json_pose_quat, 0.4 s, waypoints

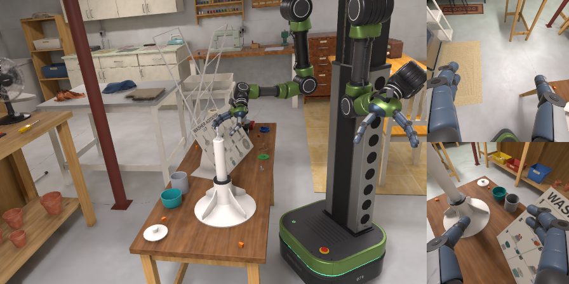R 532 -153 273, 82 21 -53, 31 -95 10, 98, tips 0 -58 145, 12 57 147, -12 57 147. L 318 552 422, 53 57 -63, 71 -70 -4, 126, tips 0 75 145, 12 -74 147, -12 -74 147. Base. Camera 1074 1183 852, -31 -86 -41, -92 38 -10
{"right": {"position": [0.532, -0.153, 0.273], "rotation": [0.034, -0.859, -0.159, -0.485], "gripper": 0.098, "thumb": [0.000, -0.058, 0.145], "index": [0.012, 0.057, 0.147], "middle": [-0.012, 0.057, 0.147]}, "left": {"position": [0.318, 0.552, 0.422], "rotation": [0.182, -0.837, -0.341, -0.388], "gripper": 0.126, "thumb": [0.000, 0.075, 0.145], "index": [0.012, -0.074, 0.147], "middle": [-0.012, -0.074, 0.147]}, "base": [0.000, 0.000, 0.000]}

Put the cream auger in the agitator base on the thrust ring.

{"right": {"position": [0.484, -0.307, 0.328], "rotation": [-0.017, -0.880, -0.048, -0.473]}}
